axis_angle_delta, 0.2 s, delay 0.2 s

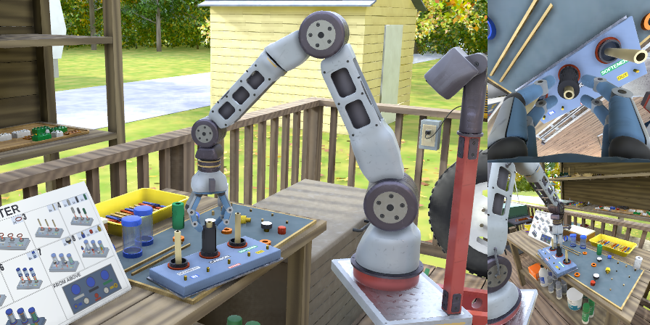R 725 -211 131, 0 0 -100, -100 -4 0, 38, tips 19 -27 147, 18 27 147, -18 27 146, -18 -27 146. Base. Camera 914 1265 670, -18 -95 -24, -98 18 1

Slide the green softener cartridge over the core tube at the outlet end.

position: 1.8 -9.2 1.6; rotation: 0.54 0.71 -0.45 0.1; gripper: 4.1; thumb: 0.0 0.0 0.0; index: 0.0 0.1 0.0; middle: 0.0 0.1 0.0; ring: 0.0 -0.1 0.0
base: 0.0 0.0 0.0
